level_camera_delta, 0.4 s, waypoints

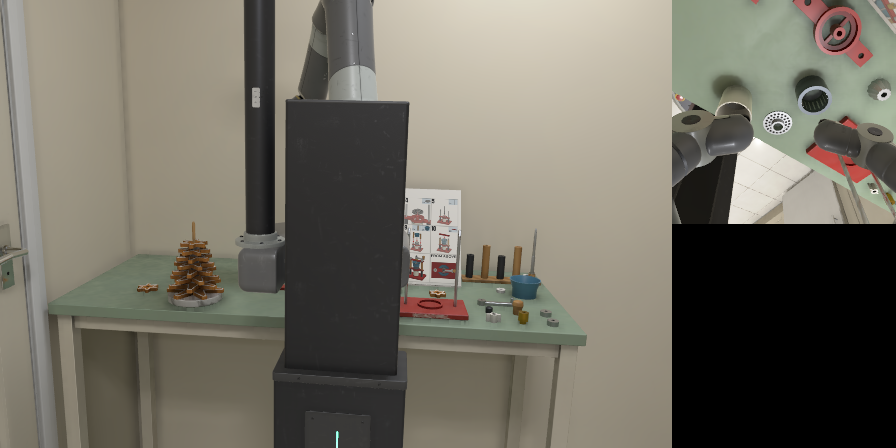R -39 266 1486, 12 99 -4, 85 -8 53, 39, tips 0 -32 157, 30 125 157, 0 30 160, -30 116 165. Base. Camera 491, 0 19 98, 100 -2 0

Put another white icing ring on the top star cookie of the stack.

R621523506501554499501t500500500i500500500m500500500r500506495 B500500500
